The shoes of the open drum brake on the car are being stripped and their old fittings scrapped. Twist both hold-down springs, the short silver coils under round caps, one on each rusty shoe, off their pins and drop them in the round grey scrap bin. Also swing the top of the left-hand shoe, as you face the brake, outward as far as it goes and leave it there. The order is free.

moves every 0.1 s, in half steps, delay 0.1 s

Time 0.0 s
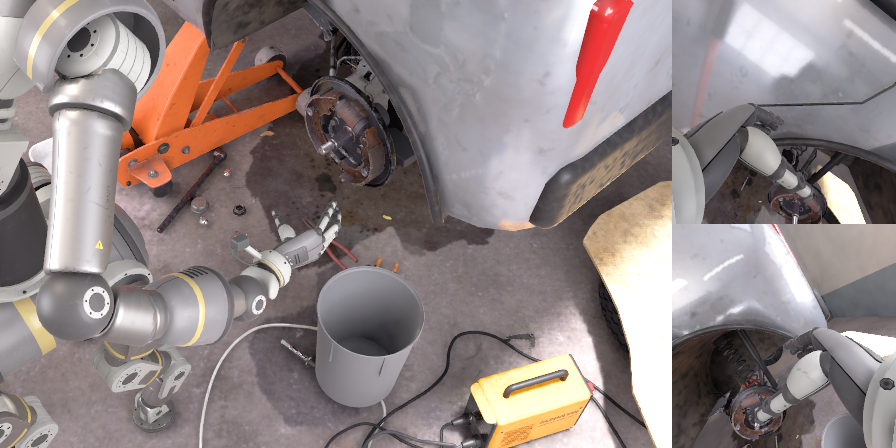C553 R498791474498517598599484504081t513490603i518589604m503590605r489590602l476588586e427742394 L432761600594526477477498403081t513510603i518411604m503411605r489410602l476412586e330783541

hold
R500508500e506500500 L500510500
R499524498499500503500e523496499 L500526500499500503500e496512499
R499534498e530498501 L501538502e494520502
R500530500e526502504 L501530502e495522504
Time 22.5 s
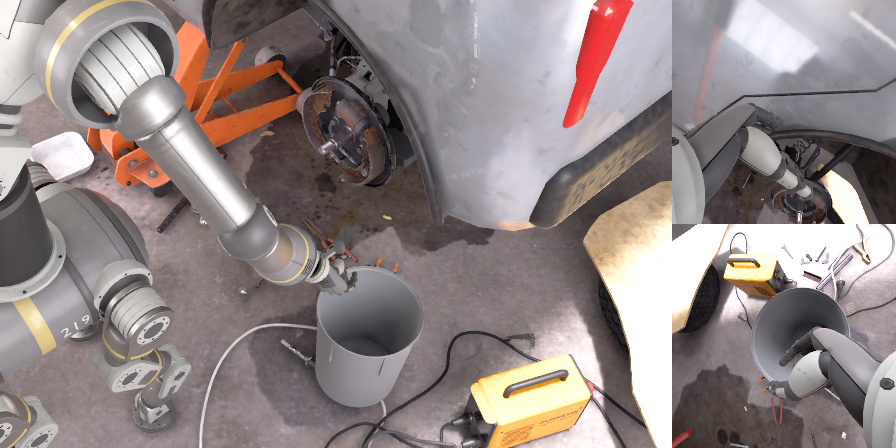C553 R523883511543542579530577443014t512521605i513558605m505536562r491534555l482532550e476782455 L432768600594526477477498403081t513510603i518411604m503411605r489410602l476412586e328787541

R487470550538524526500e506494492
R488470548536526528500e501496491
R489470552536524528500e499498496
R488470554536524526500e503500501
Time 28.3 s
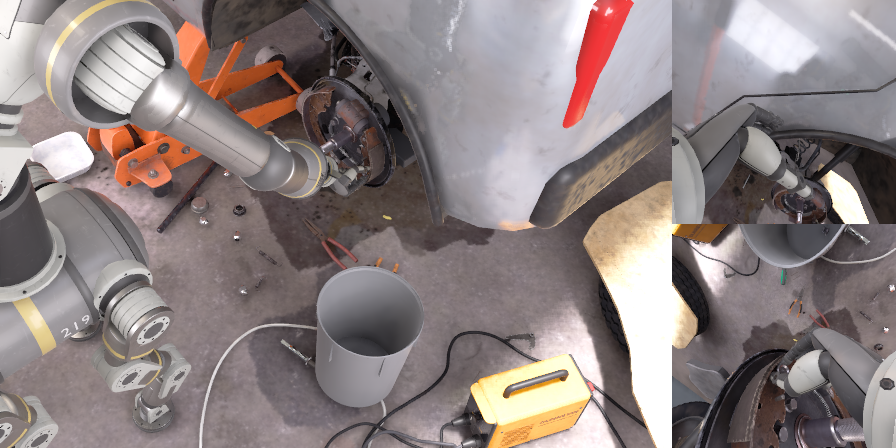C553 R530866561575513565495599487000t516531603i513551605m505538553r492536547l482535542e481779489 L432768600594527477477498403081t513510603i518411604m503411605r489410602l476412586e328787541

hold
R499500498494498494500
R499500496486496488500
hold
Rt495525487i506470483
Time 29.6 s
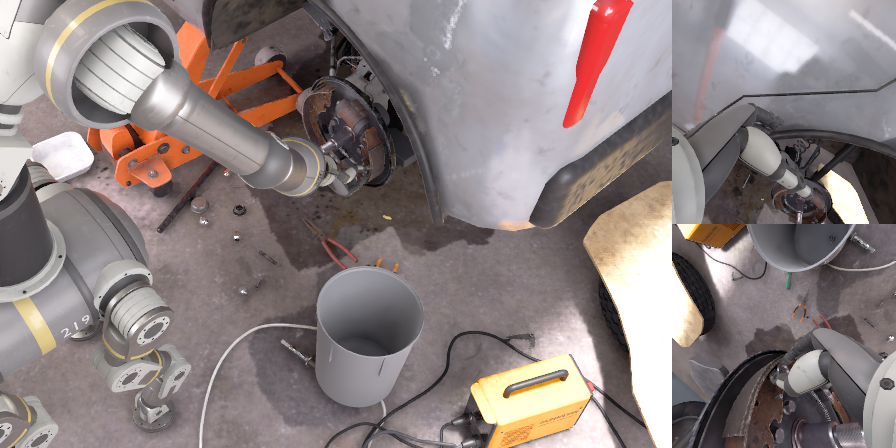C553 R530866561574513566500598481000t517531603i513551605m505538553r492536547l482535542e480779491 L432768600594527477477498403081t513510603i518411604m503411605r489410602l476412586e328787541

R499500496t499503499i501496499
R499500496497498497500t500499500i500501500
hold
Rt499499500
Ri500500499
Rt499499500
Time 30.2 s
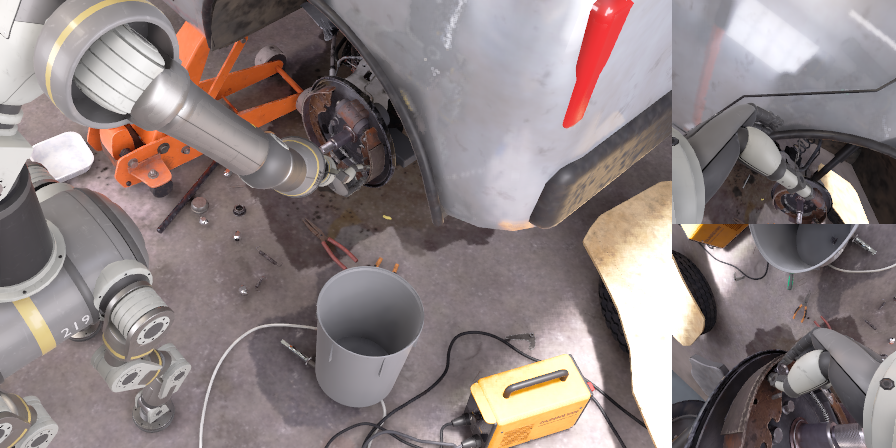C553 R530865561574513566501598480004t517529604i513553605m505538553r492536547l482535542e480779491 L432768600594527477477498403081t513510603i518411604m503411605r489410602l476412586e328787541

R499502496500502500500e492506494
Rt499500499e491508492
R499502498
R499502498512502511500t497499500i500503501m500499505r500499504l500499503
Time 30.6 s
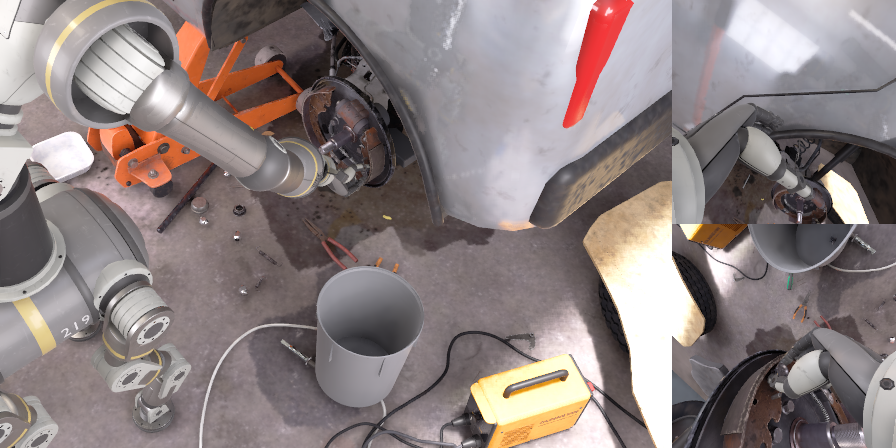C553 R530866561574512566501598480006t517527603i513553604m505538553r492536547l482535542e479780490 L432769600594527477477498403081t513510603i518411604m503411605r489410602l476412586e328787541

R499500498538508534500t497503500i501498500m500499509r500498508l501498507
R499500498555510548500t498511497i502490497m500499506r500499505l501498505
R498500501552506544500t500518494i503482493m500501500r499500500l500500501
R499500503544502539500t500513495i501486495m500500497r500500498l500500498
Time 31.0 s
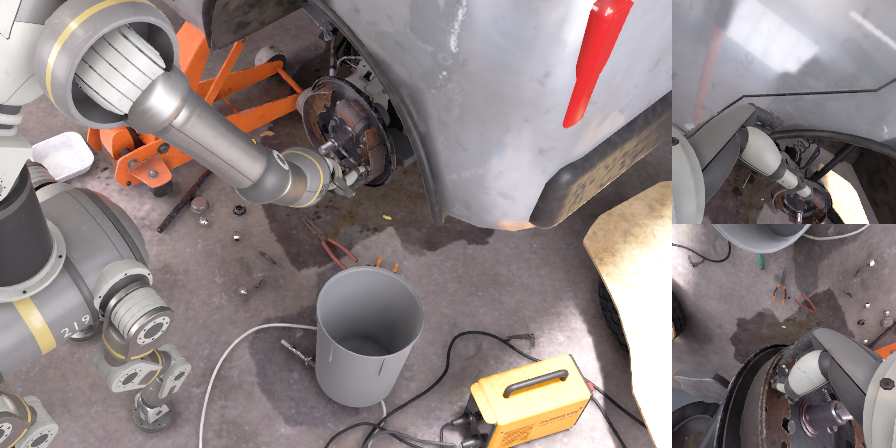C553 R530866561575513565476597509003t514529603i514552605m505536560r492534553l482533548e479781484 L432768600594527477477498403081t513510603i518411604m503411605r489410602l476412586e328787541

R495500504539500536500t501510497i501490497r500500498
R492500502527500525500t502507498i500493498m500500497r500500498l501501498
R494498502512500511500t504505499i500494499
R496500501t503504499i500496499r500500498l500501498
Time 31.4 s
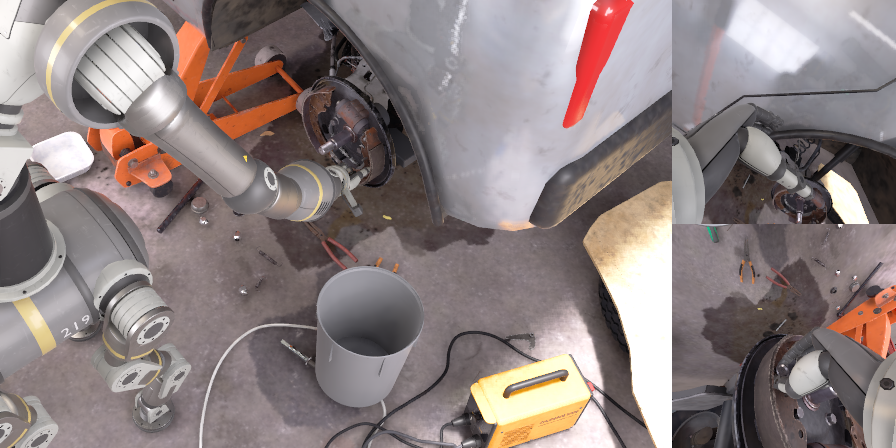C553 R530866561573513567456585531003t512529603i513552605m505537556r492534550l482534545e474785481 L432768600594527477477498403081t513510603i518411604m503411605r489410602l476412586e328787541

Rt503502500i500498500m500501498r500501498
Rm500501500r500501500l500499500
Rt503510497i501490497m500500501l500500501
Rt503516494i502485494m500500501
R500500500491498492500t503515495i502487495m500500499r500501499l500501499
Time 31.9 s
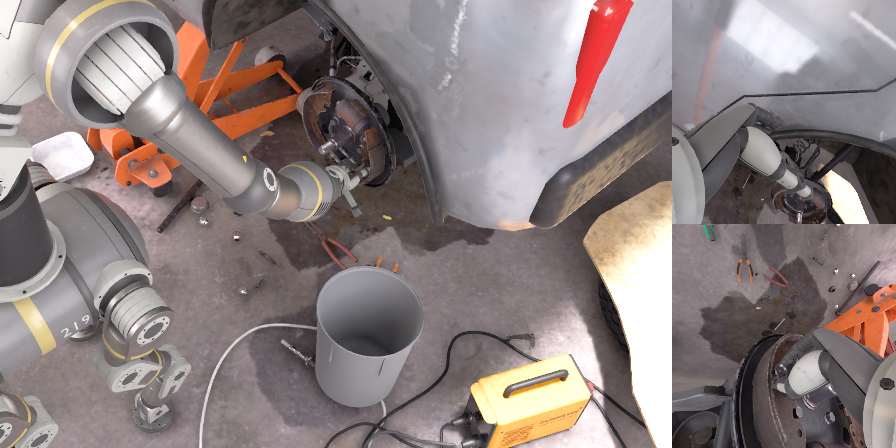C553 R530866562573513567456584531005t513528604i513552605m505537555r492535549l482534544e474785481 L432768600594527477477498403081t513510603i518411604m503411605r489410602l476412586e328787541

R499500503476498478500t503518494i503484494
R498500501468498470500t503521491i504481492m500500498r500501498
R499502498466498471500t502524489i504478490
R501504496474500479500t501527487i503473487
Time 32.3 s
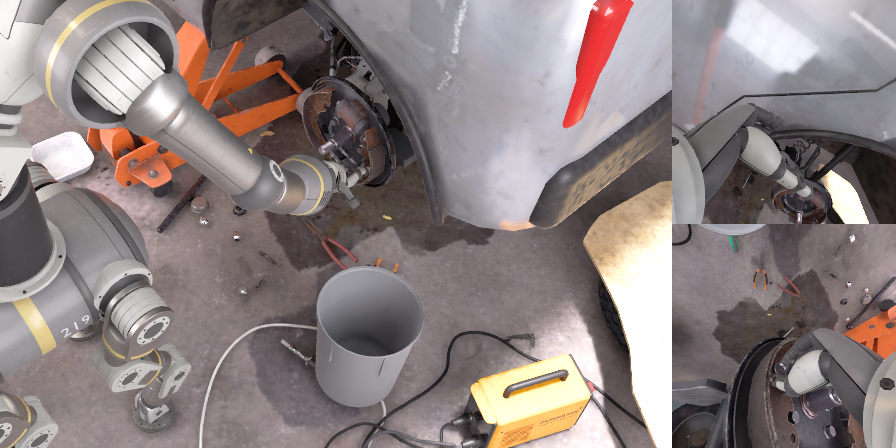C553 R530865562574513566468593518003t517530604i516552605m505537554r492536548l482535543e478782482 L432768600594526477477498403081t513510603i518411604m503411605r489410602l476412586e328787541

R499502498t502529484i499472484
Rt503530483i503470483
Rt504530483i505471483
Ri506471483m500501500
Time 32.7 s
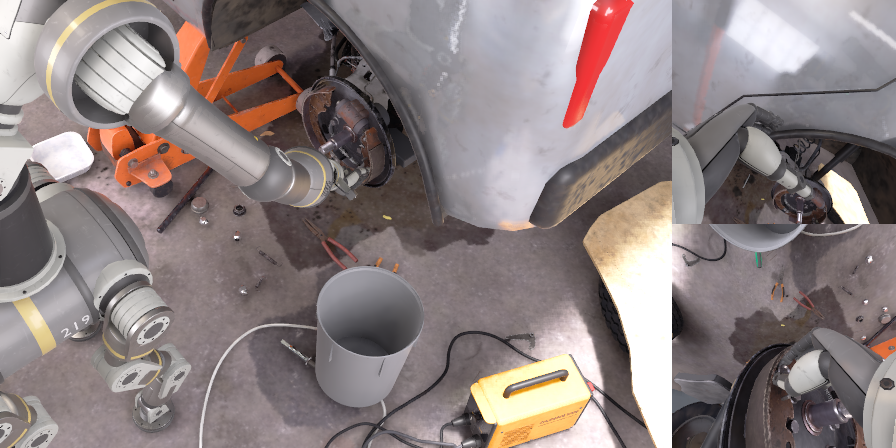C553 R531866561575513565478597507000t515532603i514550604m505537553r492536547l482535543e481780484 L432769600594527477477498403081t513510603i518411604m503411605r489410602l476412586e328787541

R492500502494498495500l500500499
R492500502486498488500e505492517
R493500504480496483500e505492522
R492500502479496481500e500496519
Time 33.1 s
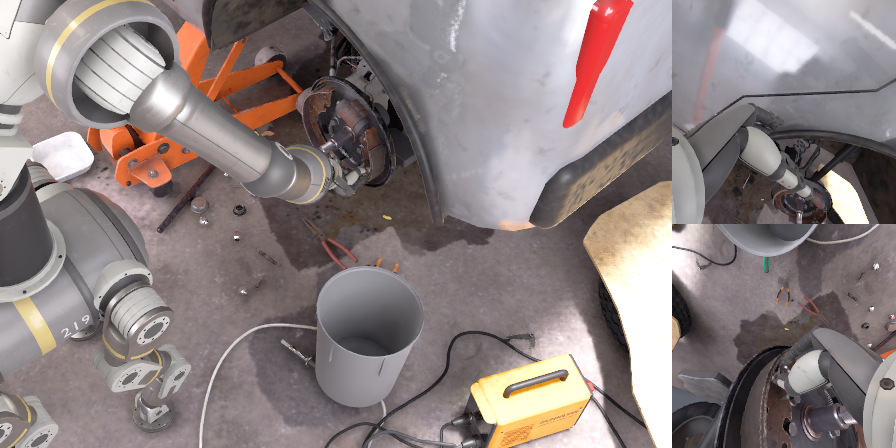C553 R531866561576512564484599500000t516532603i513550604m505538553r492536547l482535543e481779486 L432768600594526477477498403081t513510603i518411604m503411605r489410602l476412586e328787541

R494500502486496488500
R494500502492498496500
hold
hold
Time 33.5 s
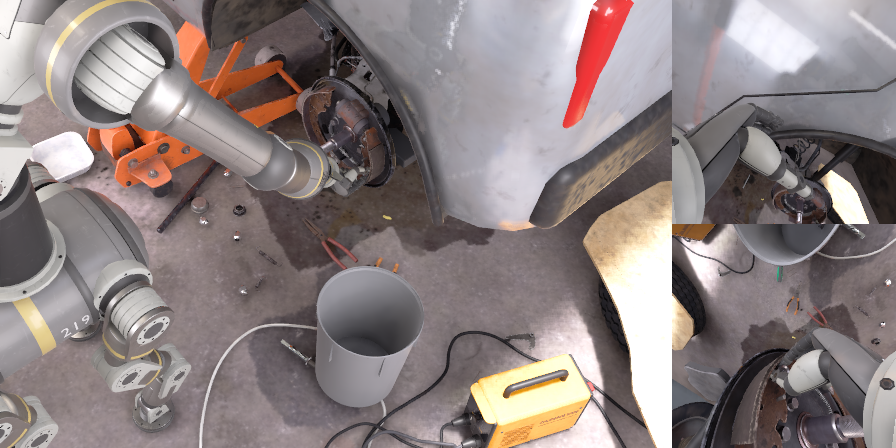C553 R530866561575513565492599490000t518533603i513550604m505538553r492536547l482535542e482778489 L432768600594527477477498403081t513510603i518411604m503411605r489410602l476412586e328787541

Rt500528484
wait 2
R494500502494498494500
R494500502488496489500
R496500501491496492500
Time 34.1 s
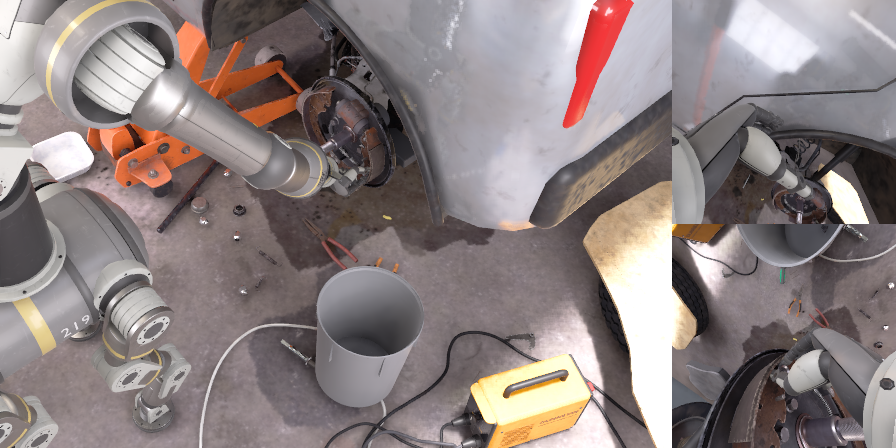C553 R530866561575512565496599486000t518533603i513550604m505538553r492536547l482535542e481778490 L432768600594527477477498403081t513510603i518411604m503411605r489410602l476412586e328787541

R496500499t498528484
hold
hold
hold
R500500500t496527485
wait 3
Rt497518492i504481491
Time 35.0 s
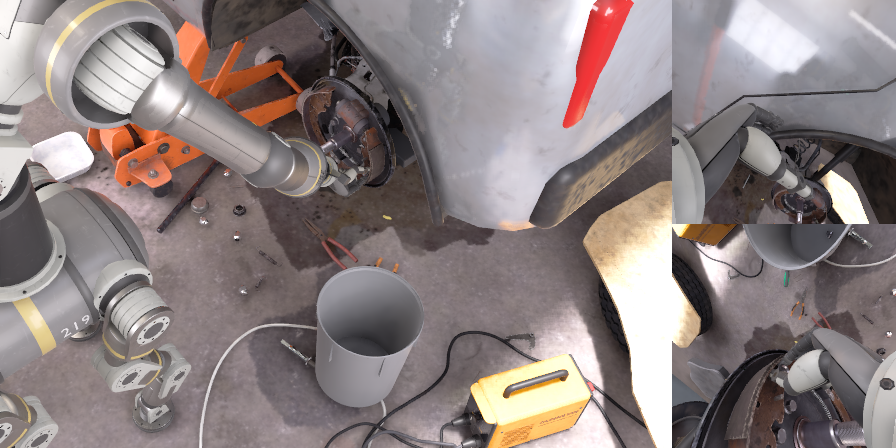C553 R530866561575512565497599484000t519533603i513550604m505538553r492536547l482535542e481778491 L432768600594527477477498403081t513510603i518411604m503411605r489410602l476412586e328787541

Rt499503499i500496499
Rt500499500i500501500
hold
Rt500500499
Rt499500500i500501500
Rt499498500i500502500
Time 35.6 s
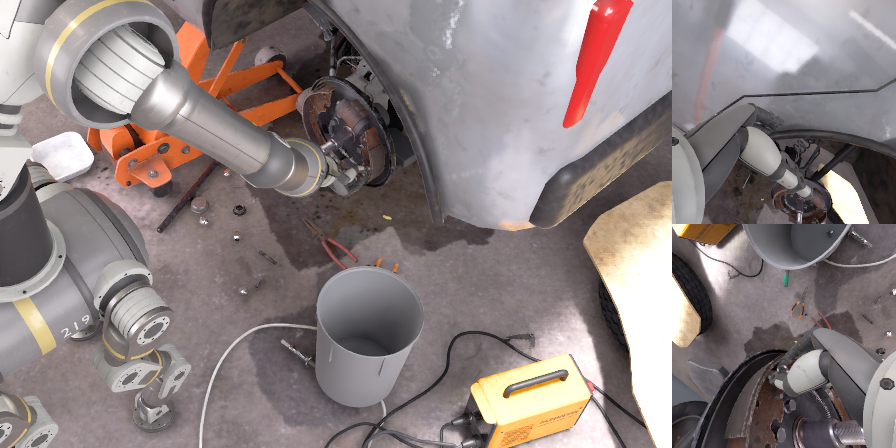C553 R530866561575512565498599484003t519530603i513552605m505538553r492536547l482535542e481778491 L432768600594526477477498403081t513510603i518411604m503411605r489410602l476412586e328787541

hold
Ri500503500
R497500499
hold
R498502501501500502500
R498502501511502509500
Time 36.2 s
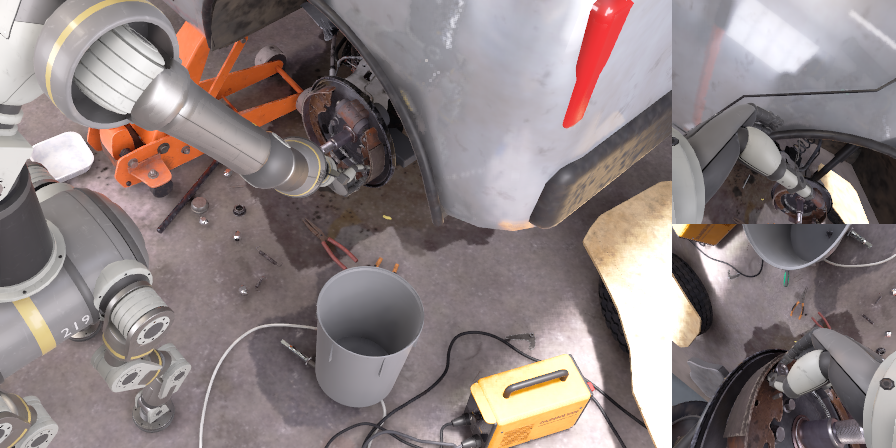C553 R530866561575512565498599484005t519528603i513554604m505538553r492536547l482535542e481778490 L432768600594527477477498403081t513510603i518411604m503411605r489410602l476412586e328787541

R498500501535506531500t500501500
R498500501549508543500
R499498503544504539500t500502499i500499500
R499498503532502530500i500498500
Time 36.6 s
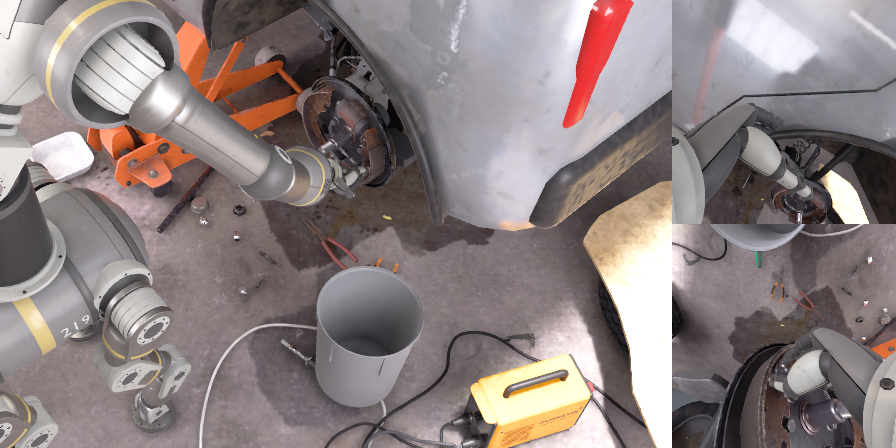C553 R530866562575513565475596510006t519528603i513555605m505538553r492536547l482535542e481780485 L432768600594527477477498403081t513510603i518411604m503411605r489410602l476412586e328787541

R501498502527500525500i500497500
R500500500526500523500
R499502496520500517500
R501502496509500508500
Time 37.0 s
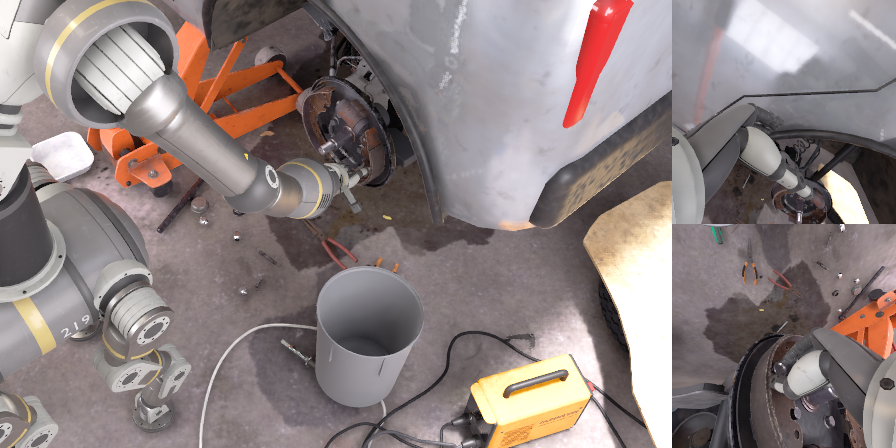C553 R529865562573513568457586529006t517527603i513553605m505538553r492536547l482535542e475784481 L432768600594527477477498403081t513510603i518411604m503411605r489410602l476412586e328787541

hold
Rt503503499
Rt504503499i500498499
Rt505504499
hold
Rt498502500i501497499m500498509r500498508l501498507
Rt497507499i501491498m500498507r500498506l501498506
Rt498513496i502486496m500499503r500499502l501499502
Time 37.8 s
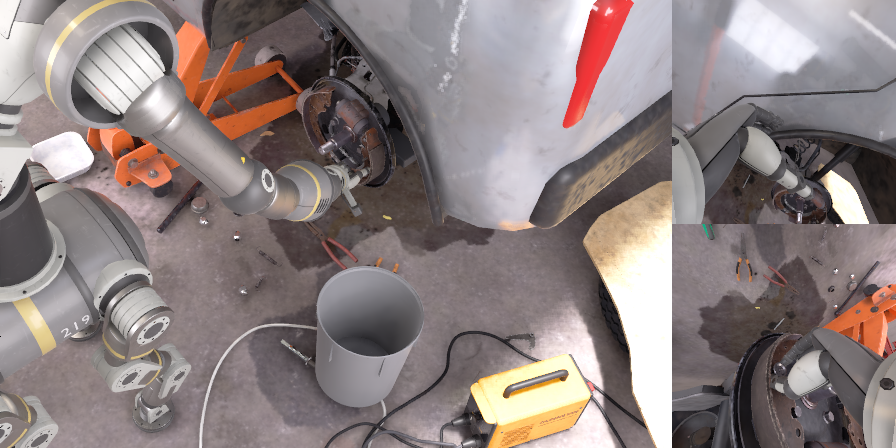C553 R529865562572513568456584531005t516527603i513553604m505537554r492536548l482534543e473785481 L432768600594526477477498403081t513510603i518411604m503411605r489410602l476412586e328787541

Rt500511497i502489497m500500497
R500500500494500495500t500506498i501494498m500500497
R499500503483500485500t500507498i501492498m500500497r500500498l500500498
R499500503473498475500t500504499i501495499r500500498
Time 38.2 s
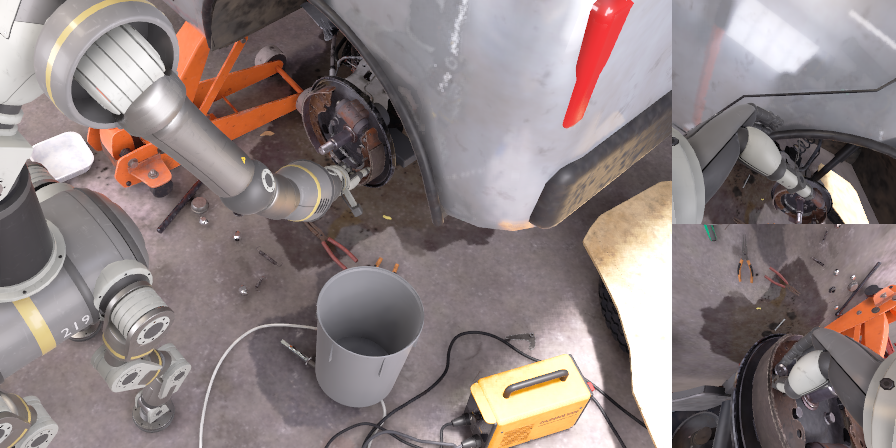C553 R530866562573513567457585529003t515528603i513552605m505536557r492535551l482533546e474785481 L432768600594526477477498403081t513510603i518411604m503411605r489410602l476412586e328787541

R500500500470498472500l500501499
R501500497474500479500t498505499m500501499r500501498l500501499
R501500497486500490500t497504499
Rt497505499i501492498m500501499l500501499
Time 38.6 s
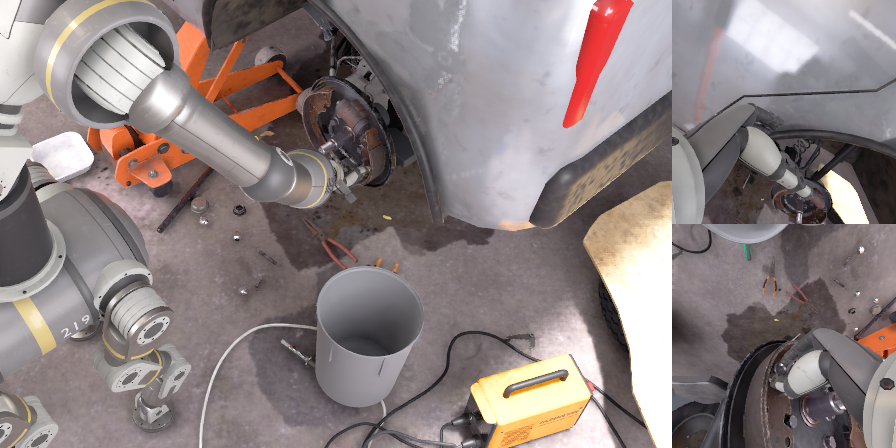C553 R530865562575513565474596510004t517529604i513553605m505537554r492535548l482534544e482779485 L432768600594526477477498403081t513510603i518411604m503411605r489410602l476412586e328787541

Rt498506498i501490497m500501499
Rt499508497i502488496r499501499
Rt499504499i501494498
Rt499500500i501500500m500499501r500499500
Rt500499500i500501500r501499501
Rt500499500i500501500
Rt500498500i500501500
Ri500501500
Rt499497500i500502500
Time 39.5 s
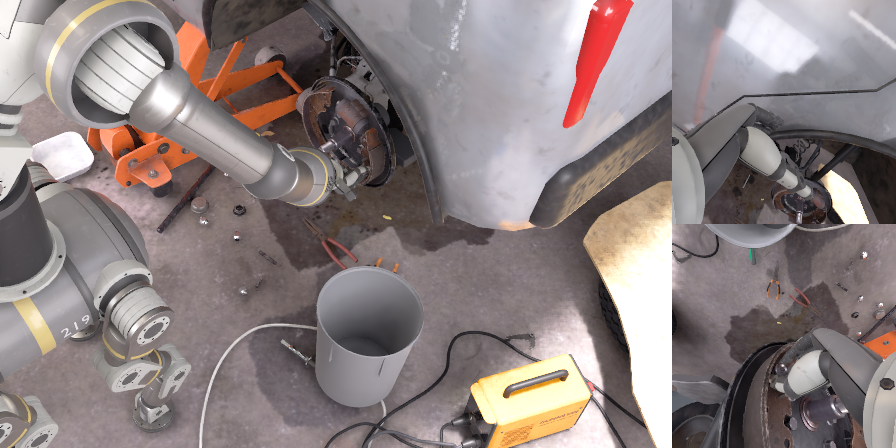C553 R530866561575513565475596510007t516527604i513556606m506537554r492535548l482535543e482779485 L432768600594527477477498403081t513510603i518411604m503411605r489410602l476412586e328787541

Rt500498500
Rt499498500m500500502r500500502l500499501
Rt498498501m500500505r499499504l501497503
Rt498497501m500500505r499499503l500499504
Rt498497501m500500505l500499503
R499500503506500506500m500499503r500500502
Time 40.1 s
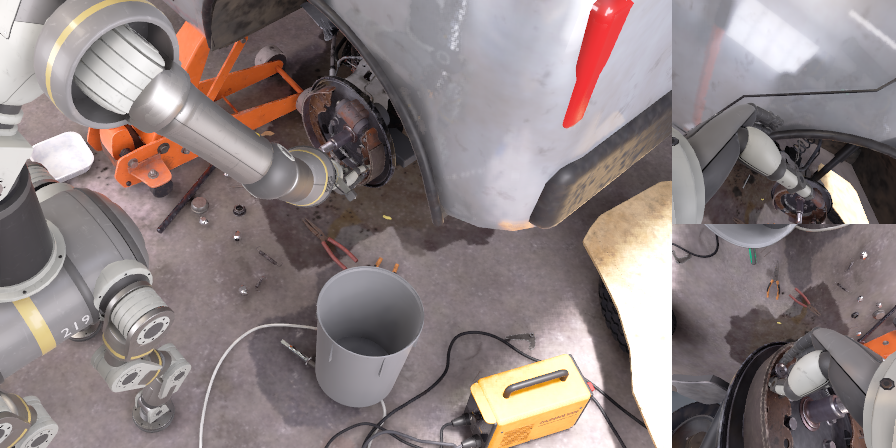C553 R530866561575513565475596510011t514523604i513557606m506537558r492534551l482533546e482779485 L432768600594527477477498403081t513510603i518411604m503411605r489410602l476412586e328787541

R499500503519500515500t499499500m500500502l500500501
R500500500526502523500m500500502l500500501
R499502496519502519500r500500502l500500501
Rl500500501
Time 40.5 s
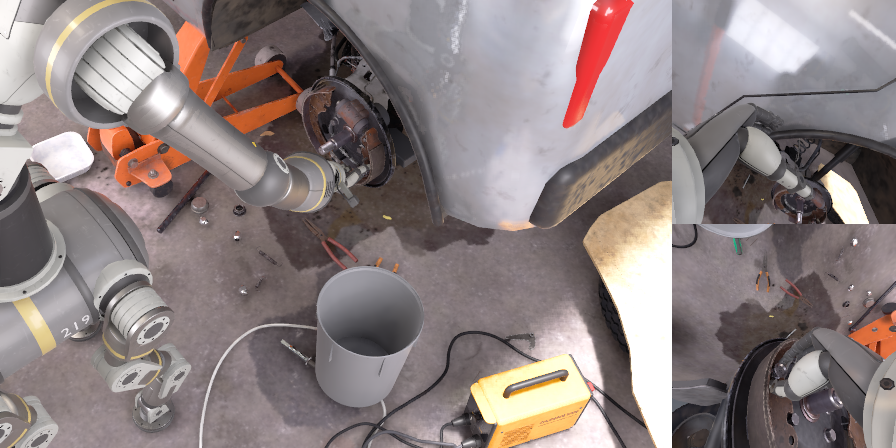C553 R529866562574513566465591521013t513522605i513557606m506536562r492534553l482533548e479782482 L432768600594527477477498403081t513510603i518411604m503411605r489410602l476412586e328787541

Rl501500501
Rr500500501l501500501
Rl501500501
Rl500500501
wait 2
Rt500503500i500497500
Rt500505500i500495500
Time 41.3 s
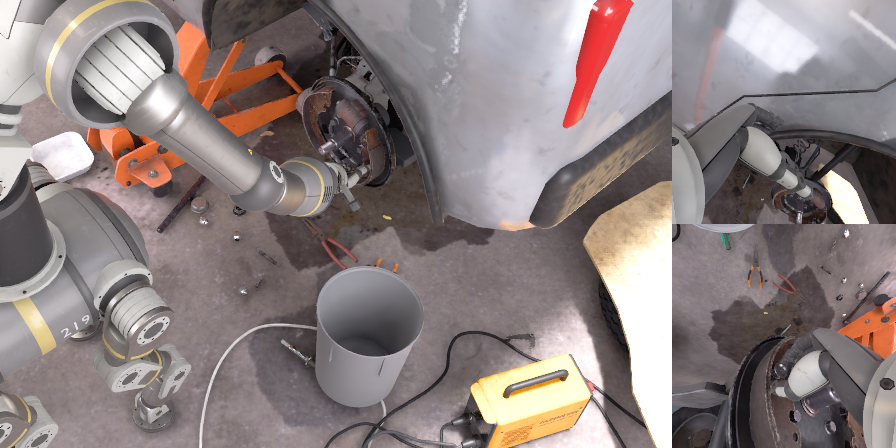C553 R530866562573514567462589524013t513522605i513557606m506536563r492534555l482533550e477783481 L432768600594527477477498403081t513510603i518411604m503411605r489410602l476412586e328787541

Rt500505500i500495500
Rt500505500i500494500
Rt500505500i501494500
Rt500503499i500496499
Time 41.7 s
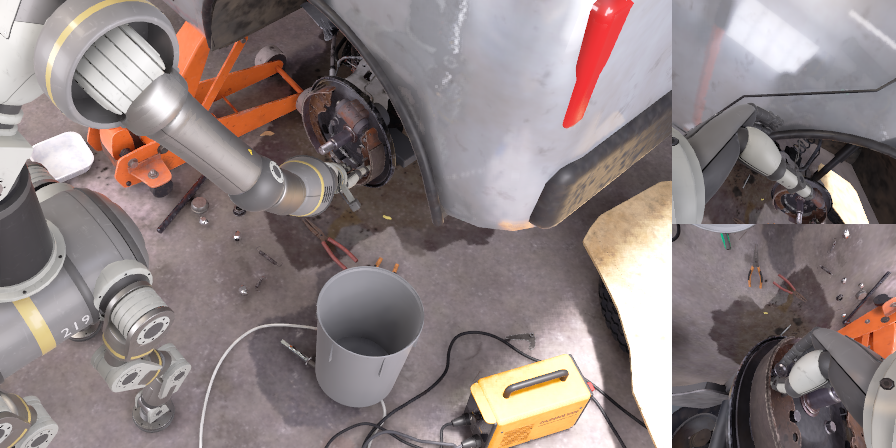C553 R530866562573514567462589524006t513526605i513553606m506536563r492534555l482533550e477783481 L432768600594527477477498403081t513510603i518411604m503411605r489410602l476412586e328787541

Rt501515494i503484493m500500498r500500499l500500499
Rt503526487i505473486m500500497r500500497l501500498
Rt504531484i507469482
Rm500500497l501500498
R498500501497498499500t503529485m500500497r500500498l500500498
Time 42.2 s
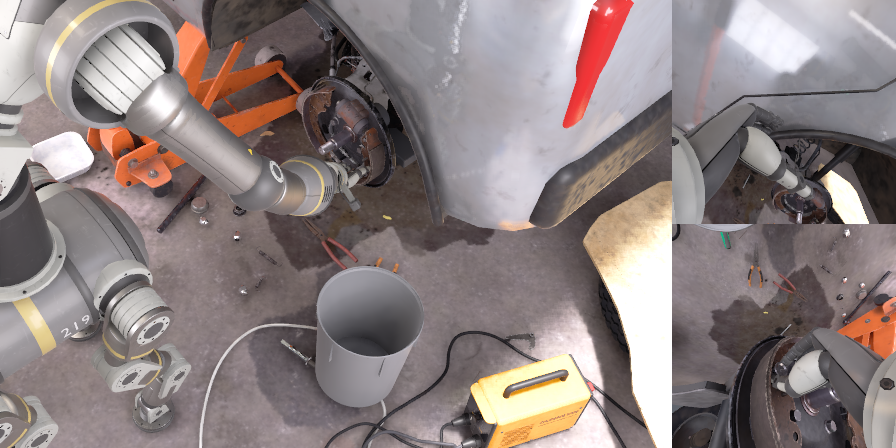C553 R530865562573513567462589524002t514529604i513551605m506536560r492534553l482533548e477783481 L432768600594527477477498403081t513510603i518411604m503411605r489410602l476412586e328787541

R498500501488498489500r500500498
R498500501479498481500t502529485m500500497r500500498l500500498
R499502498473500475500
R499502496470500472500t500529485m500500497r500500498l500501498
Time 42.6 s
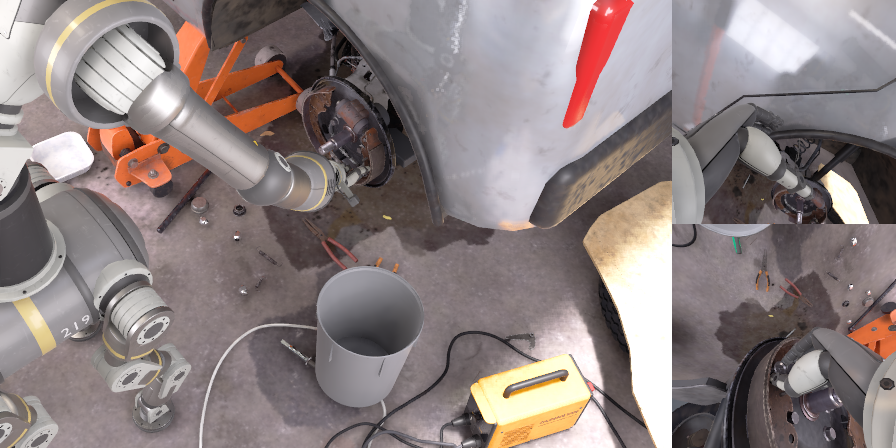C553 R530865562574513566469594517001t516530604i513550605m506537557r492534551l482533546e481780483 L432768600594527477477498403081t513510603i518411604m503411605r489410602l476412586e328787541

R501502496478498482500
hold
Ri506470483m500501498r500501498l500501499
hold
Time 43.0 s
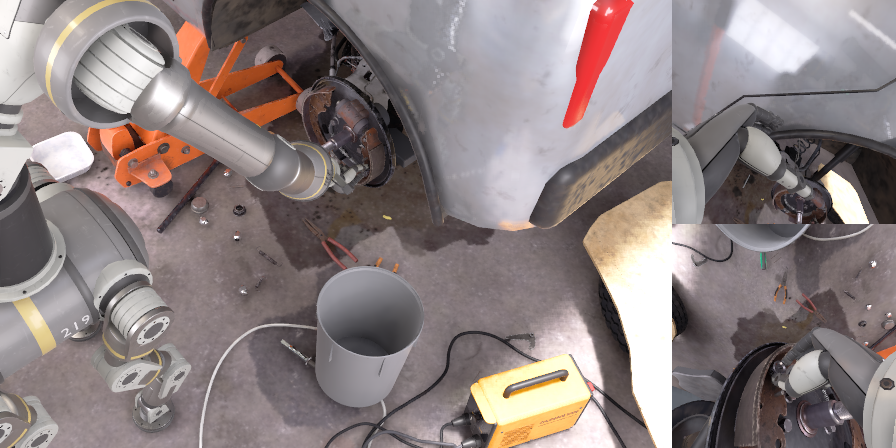C553 R529865563575513565481598502000t513531603i513550605m506537554r492534549l482534544e483777488 L432768600594526477477498403081t513510603i518411604m503411605r489410602l476412586e328787541

R502502493497502499500
R503502491491500492500
R505502490483498486500
R507502489480498483500r499501499l500501499
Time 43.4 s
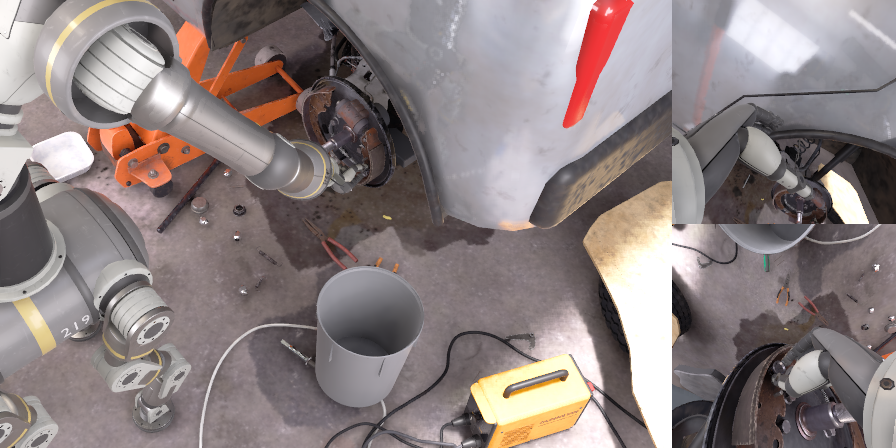C553 R529866563575512565485599498001t513531603i513550605m506538553r492535548l482535543e483777489 L432769600594527477477498403081t513510603i518411604m503411605r489410602l476412586e328787541

R507500487479498481500
R507500487486498488500
hold
hold
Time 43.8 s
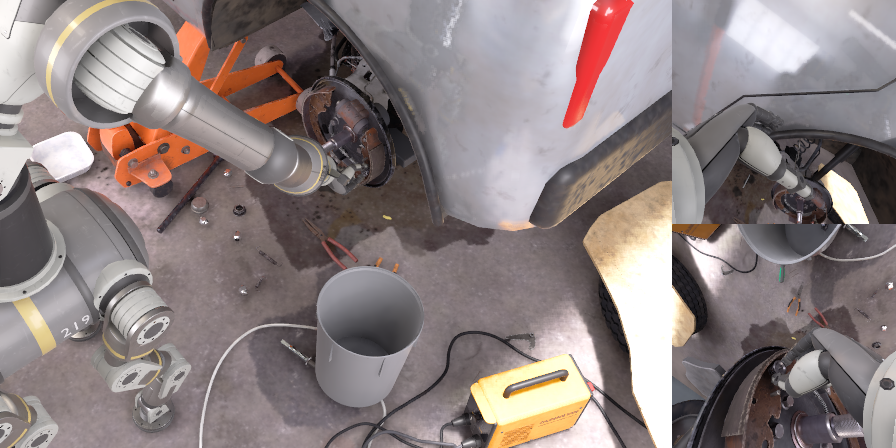C553 R529866563574512566495599487000t513531603i513550605m506538553r491536547l482536542e482777492 L432769600594527477477498403081t513510603i518411604m503411605r489410602l476412586e328787541

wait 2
Rt501516494i503482493
R505500490t500501500i500498500
Rt500499500i500501500
R504500492
R503500495500502500500t500500499i500499499
Ri500499499
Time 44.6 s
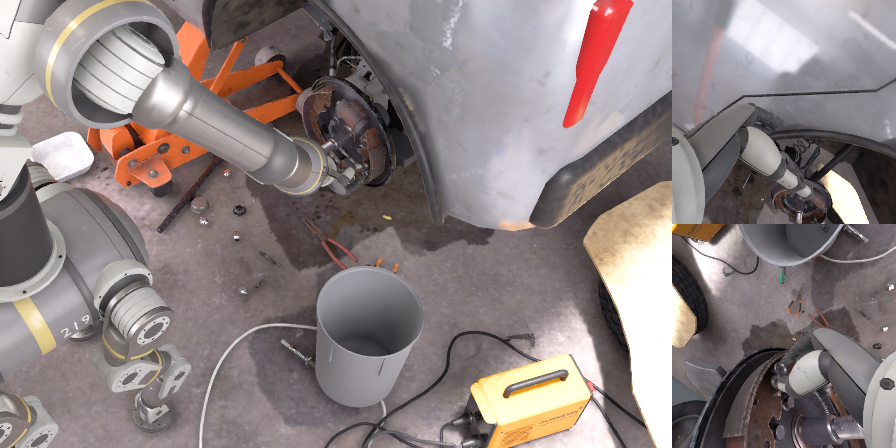C553 R529866562575512565495599487005t512528604i513554606m506538553r491536547l481536542e483777491 L432768600594527477477498403081t513510603i518411604m503411605r489410602l476412586e328787541

Rt501497499i500502499
R501500497506502505500t501494500i500503499m500499504r500500503l500499503
R502500499523504520500t501493501i500503500m500500505r500499503l501498504
R501500502541506535500t500496501m499500506r500498506l501498505
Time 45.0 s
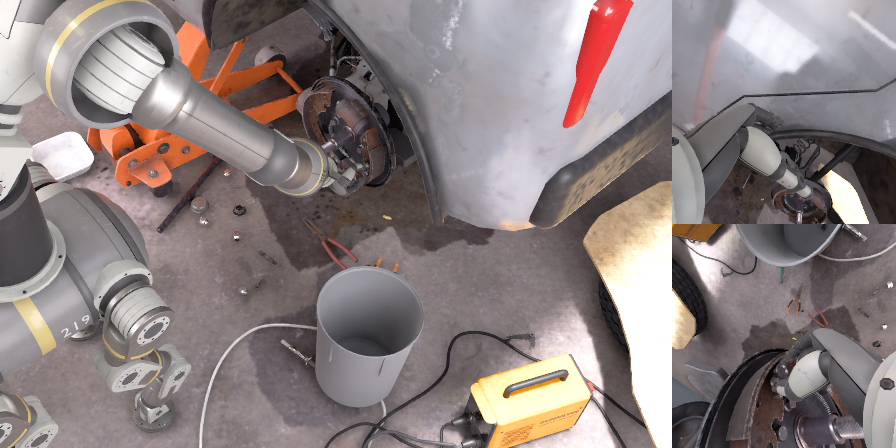C553 R530866561575512565492599491010t513524603i513556605m506537555r491535548l481535544e483777491 L432768600594527477477498403081t513510603i518411604m503411605r489410602l476412586e328787541

R498500501536504533500t500499501i500500501m499500505r500500504l500499502
R498500501524502522500i500499500m500500502r500500503l500500501
R501498502517500515500m500500502r500500502l500500501
R500500500517500515500m500500502r500500502e487512485
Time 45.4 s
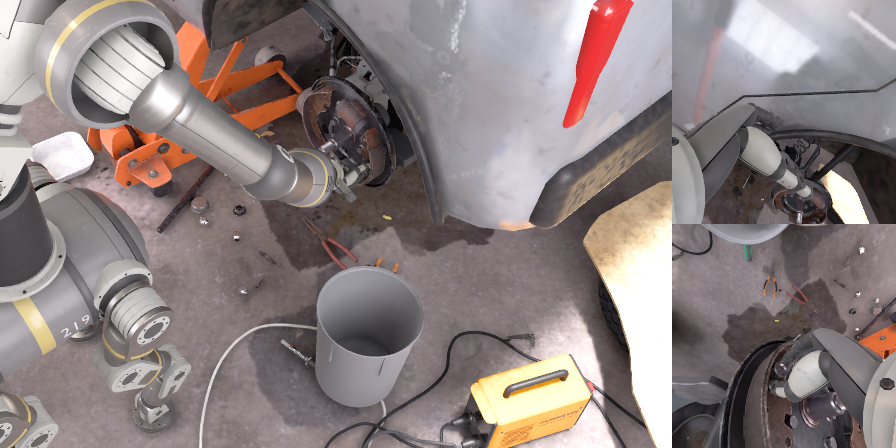C553 R530866562574513565471595514013t513522604i513557605m505537560r491535553l482533547e482779484 L432768600594527477477498403081t513510603i518411604m503411605r489410602l476412586e328787541

R500498500517500515500
R498500501517500515500r500500501l500500501
R501502496512500511500m500500501l500500501
Rr500499501
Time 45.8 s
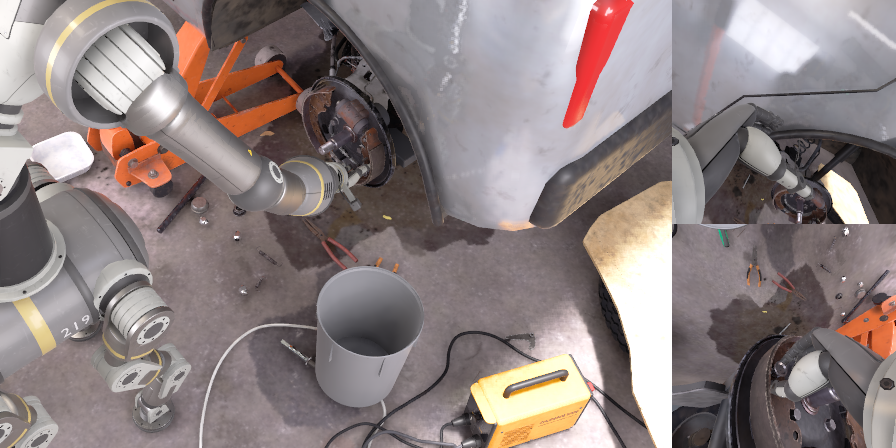C553 R529866562573514567460588526012t513522604i513557605m505537561r491534555l482533548e477783481 L432768600594527477477498403081t513510603i518411604m503411605r489410602l476412586e328787541

Rl501500501
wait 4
Rt501501500i500499500
Rt500504500i500496500
hold
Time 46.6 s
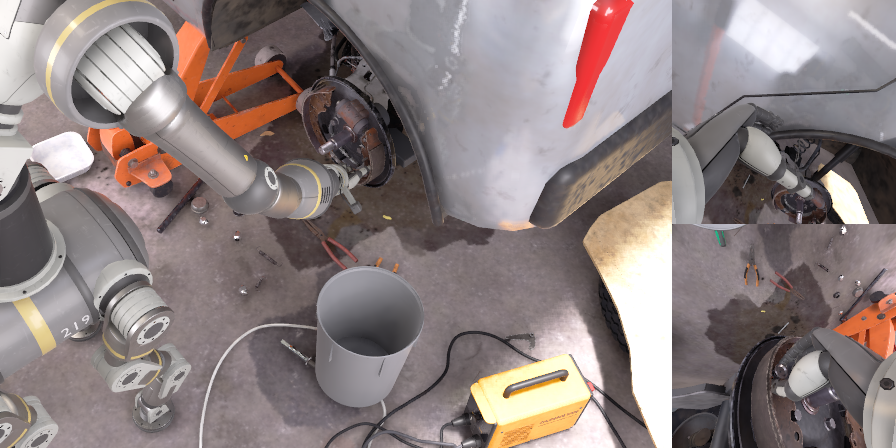C553 R530866561573513567460588526010t512524604i513556605m505537562r491534556l482533550e475784481 L432768600594526477477498403081t513510603i518411604m503411605r489410602l476412586e328787541

Rt500504500i500496500
Rt500504500i500495500
Ri500497500
Rt501503499i501496499
Rt501509497i502490496m500500498r500500498l500500499
Rt502514495i503485494m500500497l500500498
Rt501515495i502485494r500500497
Ri502485495m500500497l501500498
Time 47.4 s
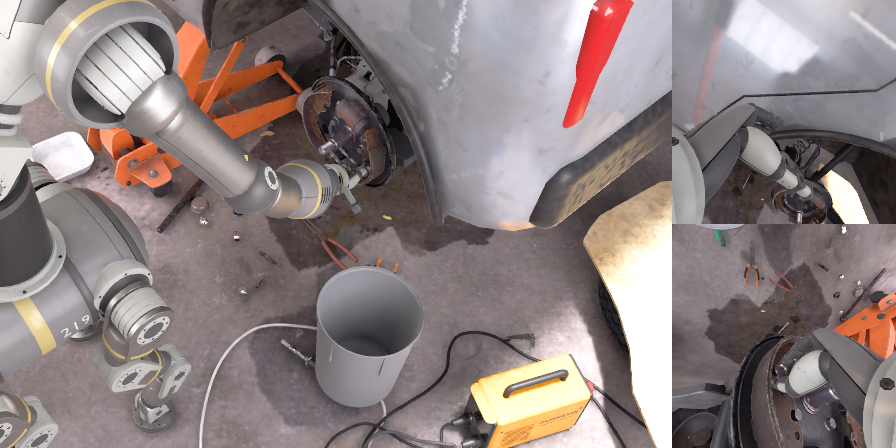C553 R530866562573513567460588526003t513529604i513551605m505537559r491533553l482533548e475784481 L432768600594527477477498403081t513510603i518411604m503411605r489410602l476412586e328787541

Rm500500497r500500498l501501498
R498500501499500498500t502514495r500500498
R496500501494500494500m500500497r500500498l500500498
R496500501488500489500
R499500498483498486500m500500498r500500498l500500498
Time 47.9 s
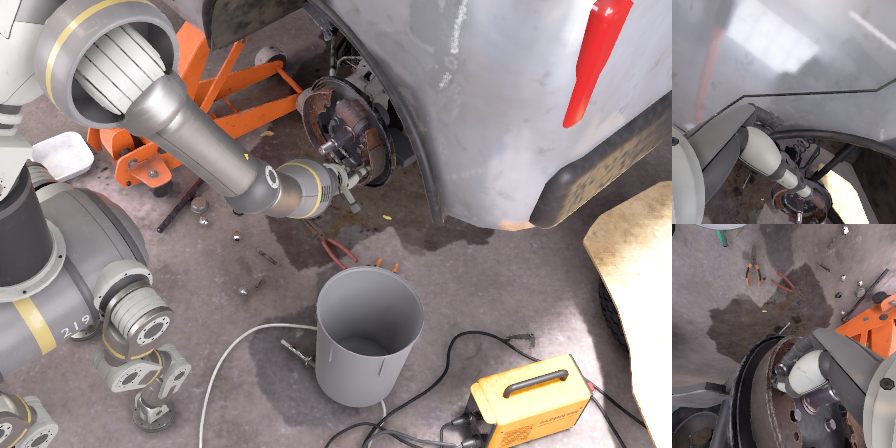C553 R530866562573513567462589525003t514529604i513551605m505537556r492533551l482534546e476783481 L432768600594527477477498403081t513510603i518411604m503411605r489410602l476412586e328787541

R499500498483498485500t500514495m500500498r500500498
R499502498483500485500
R499500498477500480500e511488522
R499502496463498470500t499514495i503484494m500501499r500501499l500501499
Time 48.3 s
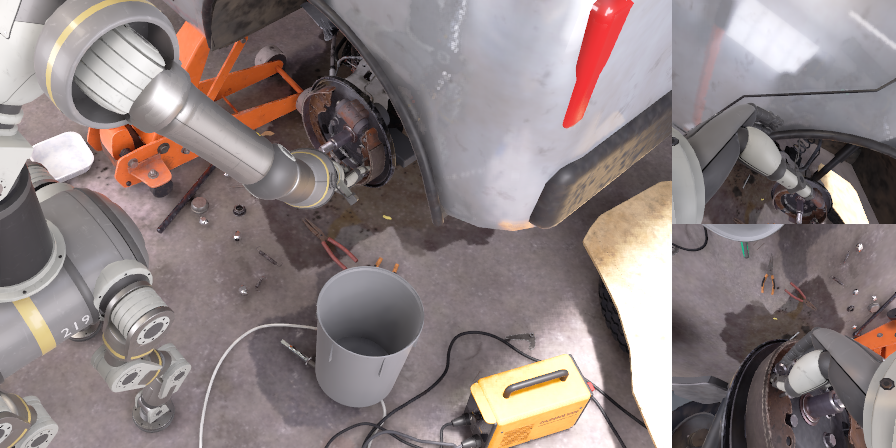C553 R530866562574512566472595514003t515529604i513551605m505537554r492533549l482534544e483778485 L432768600594527477477498403081t513510603i518411604m503411605r489410602l476412586e328787541

R499502496457494463500
R498500494454490462500
R497500490464492472500t496514495r500501499e485508513
R495500491481496485500e486512496
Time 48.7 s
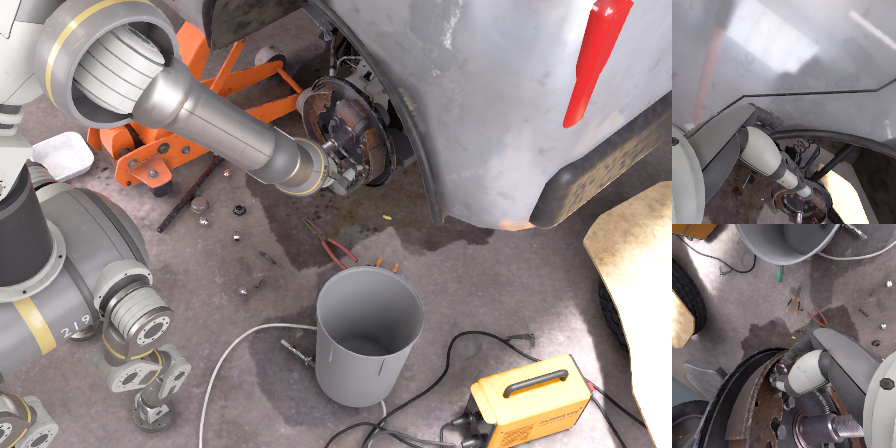C553 R529866562574512566497599485003t514529604i513552605m506538553r492534548l482535543e483776492 L432769600594527477477498403081t513510603i518411604m503411605r489410602l476412586e328787541

R495500491
R495502491497500499500t502513495r500501499
hold
hold
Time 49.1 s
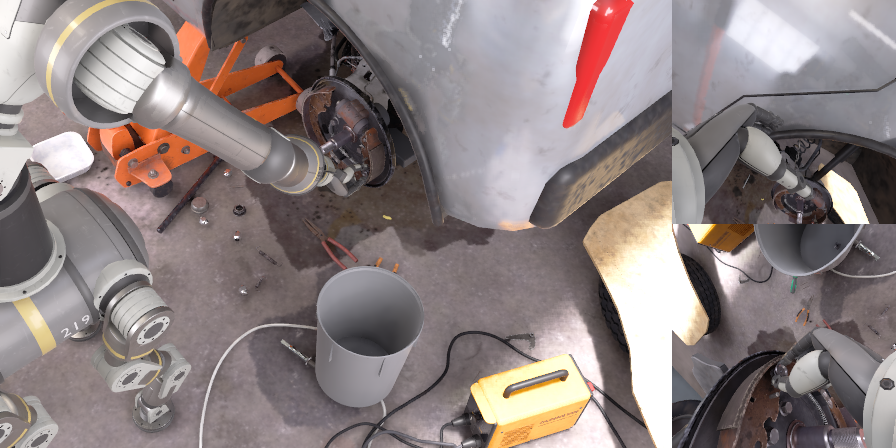C553 R529866561574513566504597477003t511529604i513552606m506538553r492535548l482535543e481778493 L432769600594527477477498403081t513510603i518411604m503411605r489410602l476412586e328787541

R499500496t501510497i501488496
R499500498t500503499i500497499
R499500498t500499500i500501500e494508494
Re491508492
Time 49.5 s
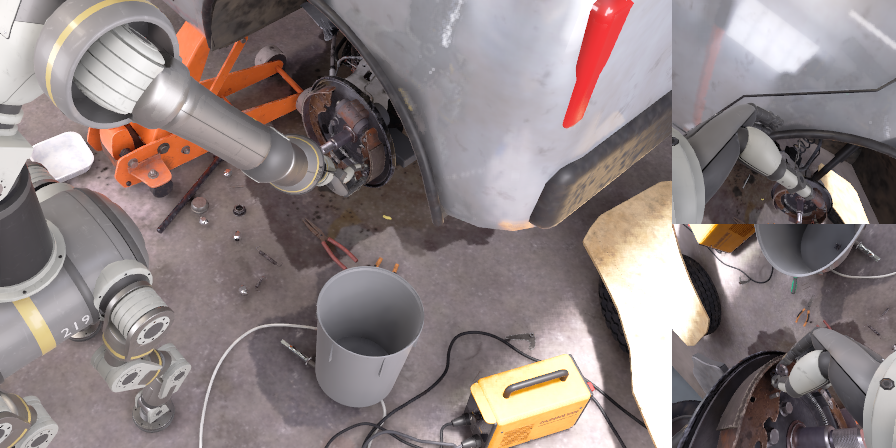C553 R530866561574513566505597476004t512529604i513552605m506538553r492536547l482535543e481778493 L432769600594527477477498403081t513510603i518411604m503411605r489410602l476412586e328787541

R499502498503500501500t500499500i501501500
R500502500508502506500t500499500i500501500e496506489
R500500500529508526500t500497500i500504500
R502500499552512546500t500496500i500505500
